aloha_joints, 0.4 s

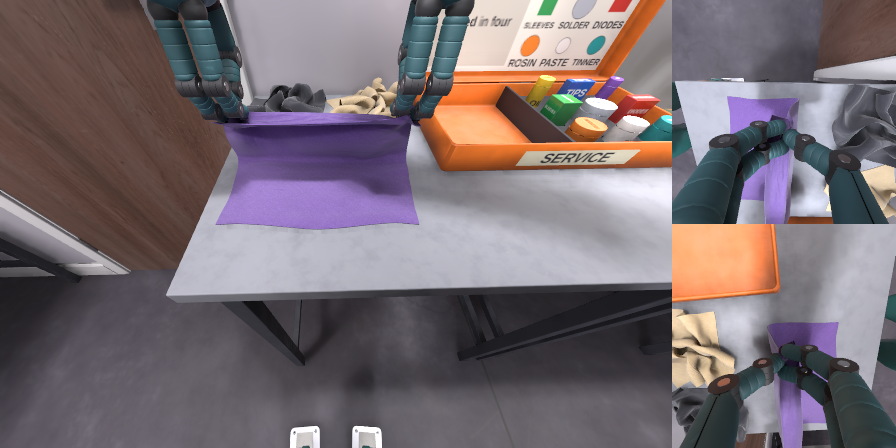R joints 102 45 -96 99 -82 69 73, 445 -81 95, 1 0 -100, -100 1 -1, 0, tips 0 -8 145, 12 5 143, -12 0 140. L joints 106 50 -105 101 -78 63 67, 447 120 92, 0 0 -100, 100 -1 0, 0, tips 0 8 144, 12 -6 144, -12 -2 141. Torso joints 485. Base. Head 0 52. Camera 183 0 214, 61 0 -79, 0 -100 0
[1.849, 0.864, -1.834, 1.765, -1.356, 1.092, 1.164, 0.00, 0.000, 0.008, 0.144, 0.012, -0.006, 0.144, -0.012, -0.002, 0.141, 1.773, 0.786, -1.684, 1.732, -1.430, 1.196, 1.268, 0.00, 0.000, -0.008, 0.145, 0.012, 0.005, 0.143, -0.012, 0.000, 0.140, 0.485, 0.000, 0.000, 0.000, -0.001, 0.909]

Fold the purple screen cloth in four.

[1.838, 0.881, -1.861, 1.883, -1.433, 1.045, 1.277, 0.00, 0.000, 0.002, 0.142, 0.012, 0.003, 0.139, -0.012, 0.002, 0.140, 1.754, 0.801, -1.708, 1.847, -1.496, 1.157, 1.374, 0.00, 0.000, -0.002, 0.142, 0.012, -0.002, 0.140, -0.012, -0.002, 0.140, 0.485, 0.000, 0.000, 0.000, -0.002, 0.909]
